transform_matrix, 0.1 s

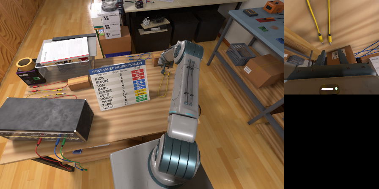R 748 -293 829, 44 -24 -87, 50 87 1, 41. Base. Head -17 54. Camera -6 129 1610, 56 -17 -81, -29 -96 0
matrix: -0.749 0.498 0.437 0.748 0.435 0.867 -0.243 -0.293 -0.500 0.008 -0.866 0.829; gripper: 0.041
base: 0.000 0.000 0.000
head: -0.293 0.943

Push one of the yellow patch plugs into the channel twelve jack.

matrix: -0.746 0.499 0.440 0.748 0.436 0.866 -0.243 -0.290 -0.503 0.011 -0.864 0.789
